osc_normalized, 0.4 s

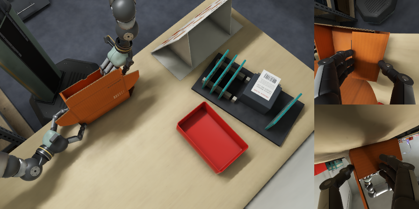R 357 -347 875, 30 91 -29, -91 36 21, 62, tips 0 -41 145, 23 39 147, 0 38 146, -23 39 147. L 480 -140 916, -23 -27 -93, 61 71 -36, 58, tips 0 38 144, 23 -39 147, 0 -38 147, -23 -38 147. Base. Camera 734 -577 1838, -7 34 -94, 98 19 -1

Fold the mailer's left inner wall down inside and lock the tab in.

[-0.005, 0.003, 0.004, 0.000, 0.000, 0.000, 0.02, 0.000, 0.000, 0.000, 0.000, 0.000, 0.000, 0.000, 0.000, 0.000, 0.000, 0.000, 0.000, -0.021, -0.020, -0.147, 0.303, -0.270, -0.001, 0.33, 0.000, -0.178, -0.046, 0.000, 0.079, -0.010, 0.000, 0.089, -0.016, 0.000, 0.088, -0.015, 0.000, 0.000, 0.000]
